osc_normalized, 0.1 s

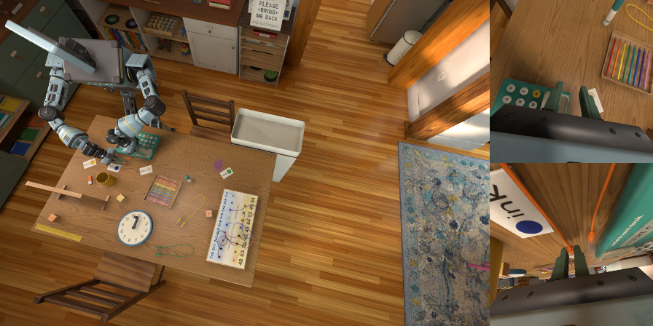R 613 113 37, 12 69 -71, -99 17 -1, 12. L 561 290 131, 9 56 -82, 99 -14 1, 32. Base. Camera 1075 944 1417, -35 2 -94, -5 100 4

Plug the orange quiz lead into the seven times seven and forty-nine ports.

[0.023, -0.115, 0.092, 0.000, 0.000, 0.000, 1.00, 0.011, -0.140, 0.075, 0.000, -0.002, 0.036, 0.42, 0.000, 0.000, 0.000]
